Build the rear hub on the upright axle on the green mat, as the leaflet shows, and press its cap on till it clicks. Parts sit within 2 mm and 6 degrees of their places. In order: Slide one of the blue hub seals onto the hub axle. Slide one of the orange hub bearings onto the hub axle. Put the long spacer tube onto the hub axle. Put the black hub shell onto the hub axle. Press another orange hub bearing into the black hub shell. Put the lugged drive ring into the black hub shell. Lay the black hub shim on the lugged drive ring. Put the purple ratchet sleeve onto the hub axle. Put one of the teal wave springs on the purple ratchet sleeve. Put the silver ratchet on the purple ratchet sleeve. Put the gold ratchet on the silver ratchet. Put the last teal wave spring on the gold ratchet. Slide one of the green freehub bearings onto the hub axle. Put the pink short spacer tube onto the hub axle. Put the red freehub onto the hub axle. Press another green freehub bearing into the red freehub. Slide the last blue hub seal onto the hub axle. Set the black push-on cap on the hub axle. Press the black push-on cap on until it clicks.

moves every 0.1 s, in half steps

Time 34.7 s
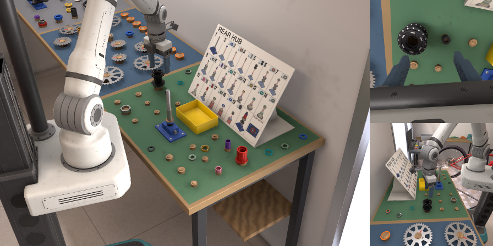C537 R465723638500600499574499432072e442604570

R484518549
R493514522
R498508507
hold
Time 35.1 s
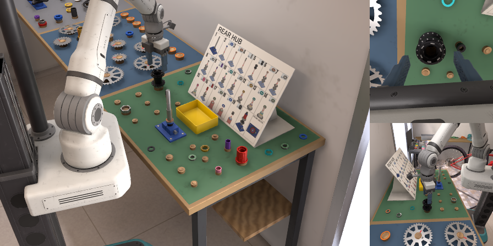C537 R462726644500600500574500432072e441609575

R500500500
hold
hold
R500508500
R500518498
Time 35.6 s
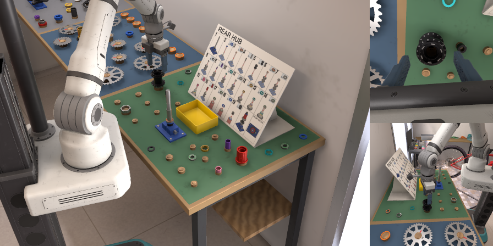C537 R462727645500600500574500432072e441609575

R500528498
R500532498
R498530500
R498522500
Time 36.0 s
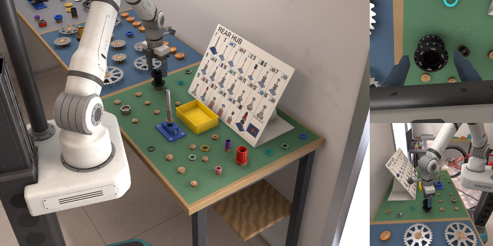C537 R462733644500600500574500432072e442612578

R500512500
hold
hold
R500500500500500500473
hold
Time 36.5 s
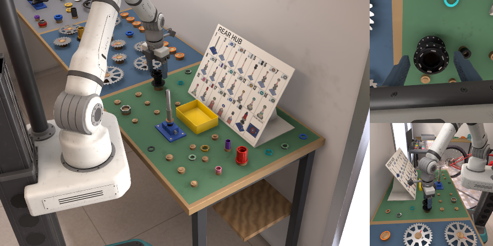C537 R462734644500600500574500432072e442613579

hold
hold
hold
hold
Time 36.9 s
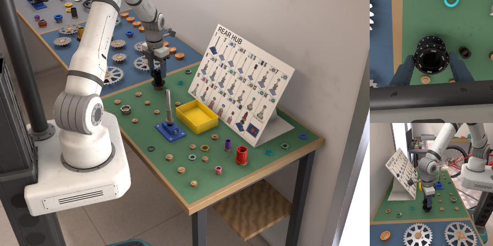C537 R462735644500600500574500432057e442613579

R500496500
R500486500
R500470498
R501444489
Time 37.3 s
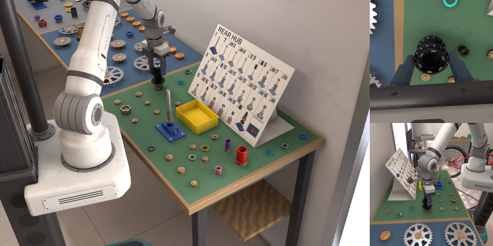C537 R462732644500600500574500432057e442611577

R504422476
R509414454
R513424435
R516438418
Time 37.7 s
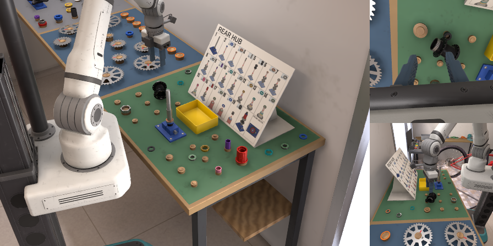C537 R464714634500600501574500433045e440600566

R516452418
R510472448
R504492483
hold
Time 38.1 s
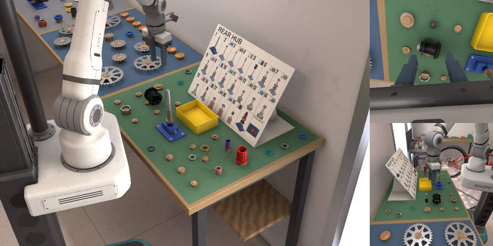C537 R466709625500600500574500432045e439594556

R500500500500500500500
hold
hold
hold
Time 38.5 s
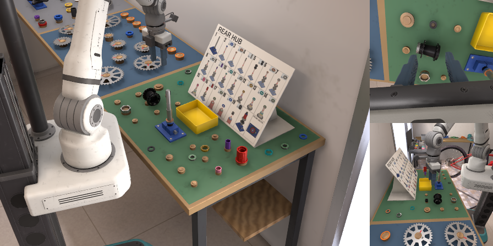C537 R466709625500600501574500432045e439593556

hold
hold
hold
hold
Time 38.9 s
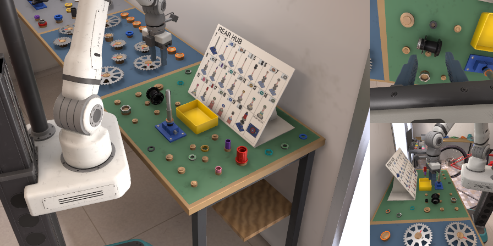C537 R466709625500600500574500432045e439594556

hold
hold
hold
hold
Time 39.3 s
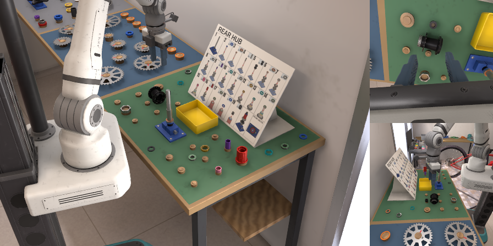C537 R466709625500600500574500432045e439594556

hold
hold
hold
R500502500500508502528
R500504498501516506500
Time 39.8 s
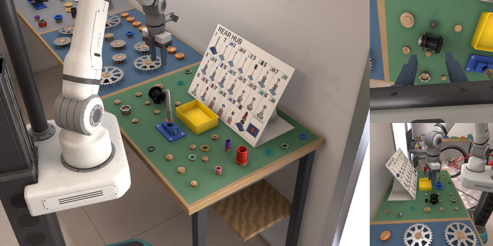C537 R466709625500600501572501431045e439594556

R497510495502530510500
R496516491501544514500
R495522489502556518500
R495524489503562520500
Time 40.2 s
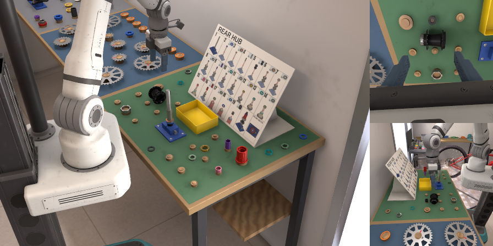C537 R466712623491600503549507413073e442594556

R495524489503564522500
R495522489503564522500
R496524491503566520500
R496524491503566520500
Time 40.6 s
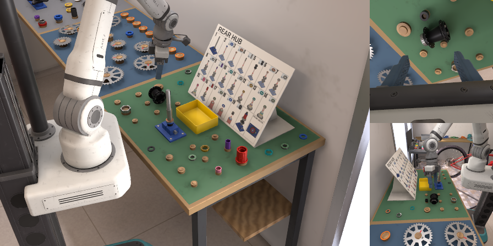C537 R465717621479597513503513401073e445595555

R496524491503564522500
R498524492505564521500
R498526492505564519500
R498526492503564520500
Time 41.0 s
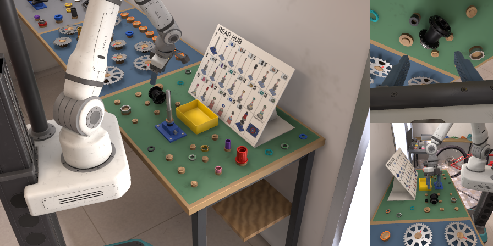C537 R464723619474593526455513411073e449595554

R499526494503564522500
R501526496503562522500
R501526496502558518500
R501524496502552516500
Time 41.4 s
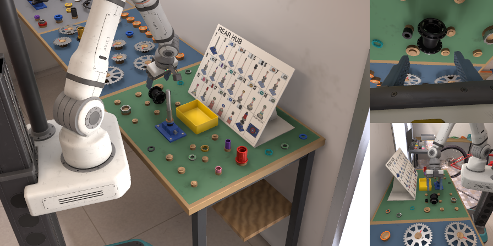C537 R464728618476589539420505440073e452597554

R501520496503538512500
R502514500502524508500
R500508500501512504500
hold
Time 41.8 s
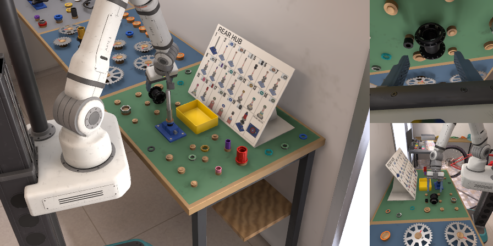C537 R465732618479587545409500457073e453598555

hold
hold
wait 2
R499498502
hold
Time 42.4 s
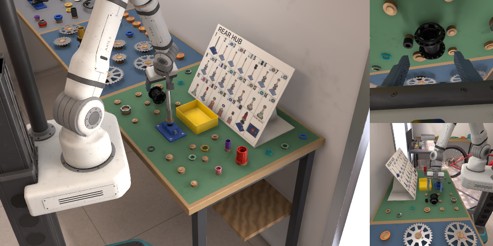C537 R464732618479587545409500458073e453598556

hold
hold
R501508498500496500500
R503520495500494500500
R503536495
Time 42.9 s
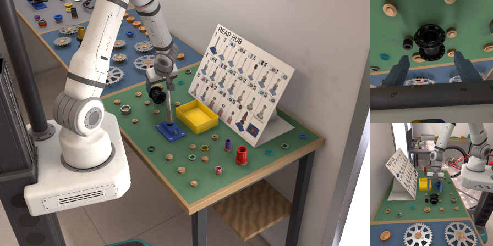C537 R464733618478587545410500456073e454599557

R501548498500498500500
R500548500
R500540500
R500528500
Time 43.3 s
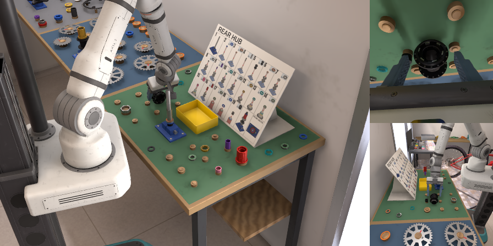C537 R465743617477587544411500455073e459605562

R500520500
R500510500
hold
hold
